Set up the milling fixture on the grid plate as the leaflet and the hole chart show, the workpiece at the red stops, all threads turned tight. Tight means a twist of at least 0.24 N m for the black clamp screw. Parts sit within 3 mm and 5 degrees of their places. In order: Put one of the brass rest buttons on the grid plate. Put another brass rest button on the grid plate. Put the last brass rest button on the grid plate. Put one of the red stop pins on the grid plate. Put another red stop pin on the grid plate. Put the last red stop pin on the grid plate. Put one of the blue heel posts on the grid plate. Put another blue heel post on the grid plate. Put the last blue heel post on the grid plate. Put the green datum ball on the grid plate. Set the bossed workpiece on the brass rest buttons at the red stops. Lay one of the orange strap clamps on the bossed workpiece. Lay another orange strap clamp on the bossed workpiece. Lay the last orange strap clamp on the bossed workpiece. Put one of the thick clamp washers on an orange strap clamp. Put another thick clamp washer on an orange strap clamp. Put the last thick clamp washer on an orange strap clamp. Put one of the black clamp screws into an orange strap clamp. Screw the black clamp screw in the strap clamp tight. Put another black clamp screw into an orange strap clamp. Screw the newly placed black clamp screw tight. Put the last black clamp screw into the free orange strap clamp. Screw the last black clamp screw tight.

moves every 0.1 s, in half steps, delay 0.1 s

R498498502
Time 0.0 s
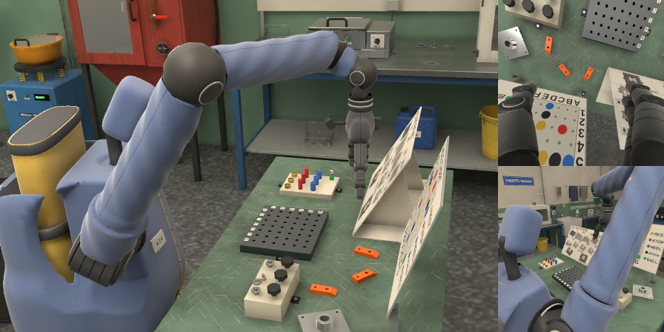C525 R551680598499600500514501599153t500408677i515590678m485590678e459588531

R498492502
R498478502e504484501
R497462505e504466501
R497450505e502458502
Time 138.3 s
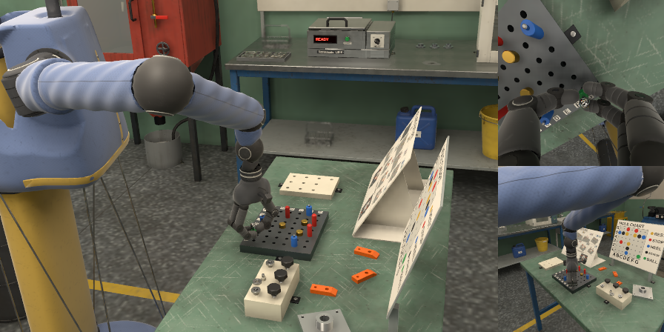C525 R481734624499600499415499448003t500486658i515512660m485511660e442594539

hold
hold
hold
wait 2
R498498500
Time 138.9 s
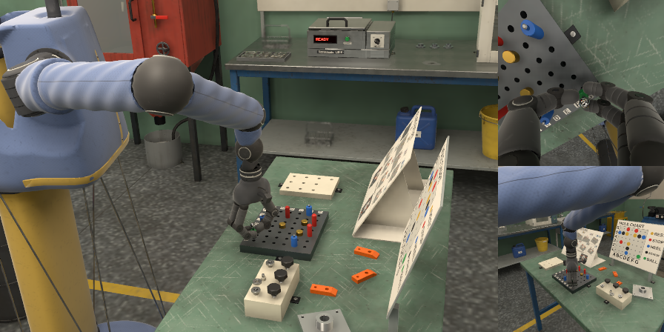C525 R481734624500600499415499448003t500486658i515512660m485511660e442594539

R496502501
R496506503498500502500
R498508502
R500508502498500502500
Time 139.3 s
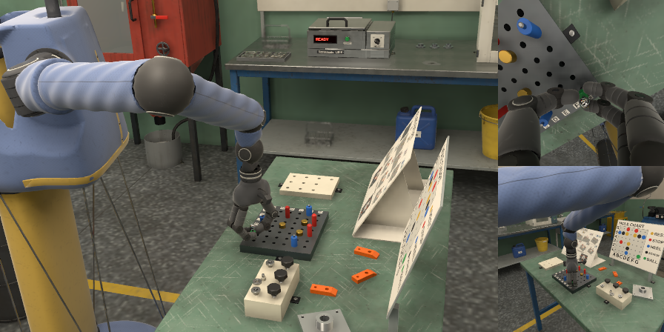C525 R481736624499600499415498448003t500486658i515512660m485511660e443595539

R498506502498500502500
R498506502496500503500
R498508502
R499508504
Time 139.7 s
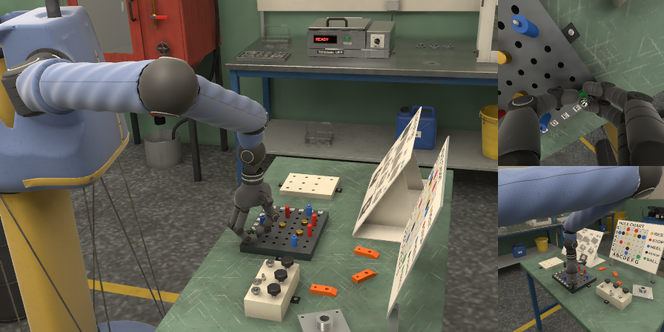C525 R481738624497600497415496448003t500486658i515512660m485511660e445596541

R498506502498500500500
R498504502
hold
hold
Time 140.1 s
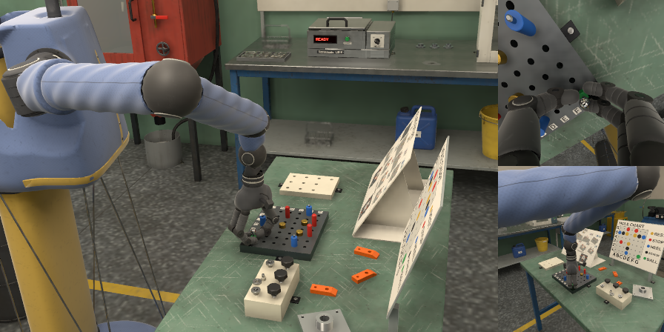C525 R481740624496600496415495448003t500486658i515512660m485511660e446597542

hold
Rt500500499i500500499m500501500
Rt500497500i500503499m500504500
Rt500495501i500505500m500507501
Rt500495501i500505500m500507500
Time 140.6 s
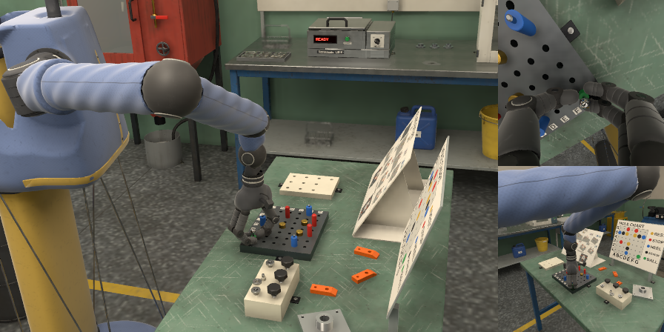C525 R481740624497600496415495448009t500484658i515515660m485514660e446597543

Rt500495501i500504500m500504500
Ri500502500
hold
R498496502t500498501
R498486502
